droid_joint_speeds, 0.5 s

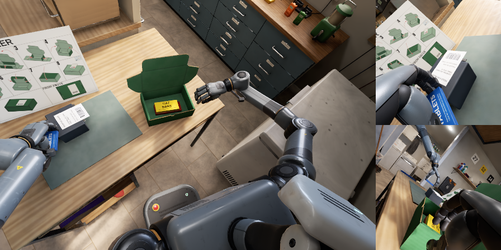R joints 37 67 -56 73 -25 69 72, 545 -216 899, 3 54 -84, 5 84 54, 26, tips 17 25 123, 25 68 124, 6 68 125, -14 68 121. L joints 86 110 -112 120 77 -25 25, 518 432 920, 0 0 -100, -99 17 0, 73, tips 17 -4 124, 28 -93 125, 6 -93 124, -17 -93 121. Torso joints 629. Base. Camera 172 162 1645, 32 -32 -89, -35 -91 20

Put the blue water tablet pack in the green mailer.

[0.00, 0.00, 0.00, 0.00, 0.00, 0.00, 0.00, 0.73, 0.000, 0.000, 0.000, 0.000, 0.000, 0.000, 0.000, 0.000, 0.000, 0.000, 0.000, 0.000, 0.05, -0.49, 0.04, 0.18, -0.89, -0.35, 1.34, 0.40, 0.000, 0.000, 0.000, 0.000, 0.000, 0.000, 0.000, 0.000, 0.000, 0.000, 0.000, 0.000, 0.003, 0.000, 0.000, 0.000]
